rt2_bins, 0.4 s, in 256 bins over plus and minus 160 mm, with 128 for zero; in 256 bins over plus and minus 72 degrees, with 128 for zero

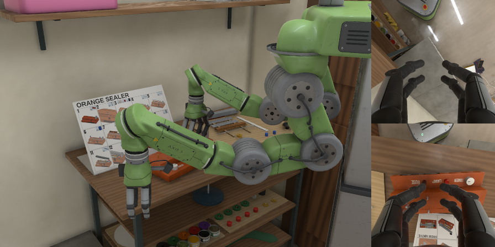R 474 -155 127, 1 1 -100, 37 93 1, 27, tips 18 -22 147, 18 21 147, -18 22 146, -18 -23 146. L 423 360 144, 0 0 -100, -43 90 0, 35, tips 18 25 147, 18 -25 147, -18 -25 147, -18 25 147. Base. Camera -12 1027 716, 38 -84 -38, -91 -41 -1

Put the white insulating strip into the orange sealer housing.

0 123 44 140 128 128 125 204 128 128 128 128 127 128 128 127 128 128 129 128 128 128 128 128 128 128 184 128 128 128 128 128 128 128 128 128 128 128 128 128 128 128
